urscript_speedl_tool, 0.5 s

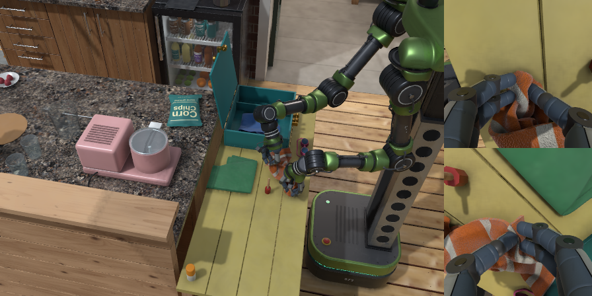R 199 1393 1278, -4 100 2, -60 -4 80, 0, tips 0 -9 145, 12 7 147, -12 8 146. L 286 1452 1159, 0 100 1, -90 -1 44, 10, tips 0 17 145, 12 -11 147, -12 -10 148. Base. Camera 1472, 0 72 70, 100 1 0

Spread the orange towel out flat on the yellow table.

speedl(in_tool([0.000, 0.000, 0.000, 0.00, 0.00, 0.00]), a=5) # right
rq_move(255) # right
set_thumb([0.000, 0.000, 0.000]) # right
set_index([0.000, 0.000, 0.000]) # right
set_middle([0.000, 0.000, 0.000]) # right
speedl(in_tool([0.000, 0.000, 0.000, 0.00, 0.00, 0.00]), a=5) # left
rq_move(255) # left
set_thumb([0.000, -0.007, -0.002]) # left
set_index([0.000, 0.010, -0.003]) # left
set_middle([0.000, 0.013, -0.004]) # left
set_base([0.000, 0.000, 0.000])
